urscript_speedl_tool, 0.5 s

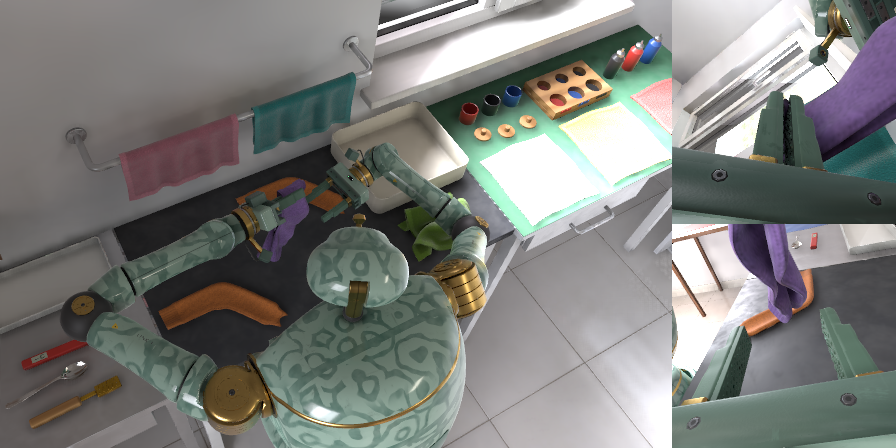R 36 1297 918, -77 18 -62, -63 0 78, 58. L -12 1144 845, 78 6 63, -50 65 57, 4. Base. Camera 1451, 5 83 56, 100 -6 0

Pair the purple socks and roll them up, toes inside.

speedl(in_tool([0.000, 0.000, 0.000, 0.00, 0.00, 0.00]), a=5) # right
rq_move(121) # right
speedl(in_tool([0.000, 0.000, 0.000, 0.00, 0.00, 0.00]), a=5) # left
rq_move(254) # left
set_base([0.000, 0.000, 0.000])
